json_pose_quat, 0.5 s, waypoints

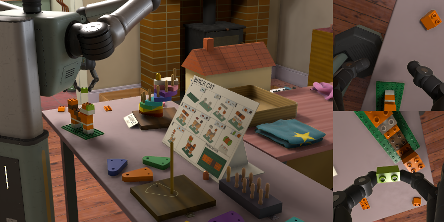R 371 3 181, -4 6 -100, -52 85 7, 25, tips 0 -22 144, 23 84 143, 0 20 146, -23 80 145. L 418 225 133, -1 0 -100, 89 -45 -1, 53, tips 0 36 144, 23 -100 131, 0 -35 146, -23 -102 129. Base. Camera -1373 -1054 757, 88 34 -32, 36 -93 -1
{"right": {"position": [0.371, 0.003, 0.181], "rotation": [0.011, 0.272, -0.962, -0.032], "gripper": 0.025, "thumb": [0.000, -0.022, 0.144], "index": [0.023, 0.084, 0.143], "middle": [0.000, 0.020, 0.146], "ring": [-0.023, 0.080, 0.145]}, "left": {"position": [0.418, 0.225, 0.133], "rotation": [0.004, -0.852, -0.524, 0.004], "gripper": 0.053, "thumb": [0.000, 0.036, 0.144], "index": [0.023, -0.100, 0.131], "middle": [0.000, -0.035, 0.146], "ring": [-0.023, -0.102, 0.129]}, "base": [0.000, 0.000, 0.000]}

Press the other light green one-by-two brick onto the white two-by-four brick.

{"right": {"position": [0.316, -0.018, 0.157], "rotation": [0.021, 0.496, -0.868, -0.027], "gripper": 0.010, "thumb": [0.000, 0.003, 0.134], "index": [0.023, 0.088, 0.140], "middle": [0.000, -0.017, 0.127]}, "left": {"gripper": 0.054, "thumb": [0.000, 0.037, 0.144], "index": [0.023, -0.102, 0.129], "ring": [-0.023, -0.102, 0.130]}}
